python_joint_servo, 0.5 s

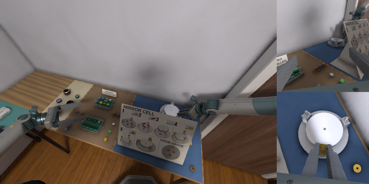R joints 80 54 -125 103 -127 22 27, 592 -276 849, 36 36 -86, 71 -70 0, 17. L joints -9 55 -5 89 -39 61 -87, 503 378 971, 43 -89 -16, -86 -46 22, 128. Torso joints 845. Base. Camera 133 5 1569, 67 3 -74, 5 -100 0
right.servo_j([1.395, 0.938, -2.173, 1.799, -2.212, 0.376, 0.480])
right.gripper.move(0.017)
left.servo_j([-0.150, 0.961, -0.084, 1.546, -0.672, 1.070, -1.525])
left.gripper.move(0.128)
torso.move(0.845)
base.move(0.000, 0.000, 0.000)

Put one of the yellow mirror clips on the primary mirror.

right.servo_j([1.364, 0.928, -2.160, 1.776, -2.229, 0.368, 0.485])
right.gripper.move(0.000)
